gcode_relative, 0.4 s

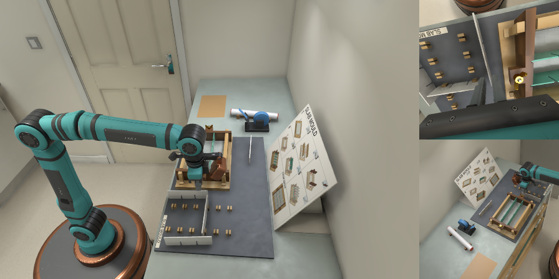R 626 -199 89, 0 0 -100, 24 97 0, 15. Camera 593 -861 845, 10 77 -63, 98 -19 -7

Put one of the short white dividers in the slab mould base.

G91 G1 X-0.2 Y0.1 Z-24.2
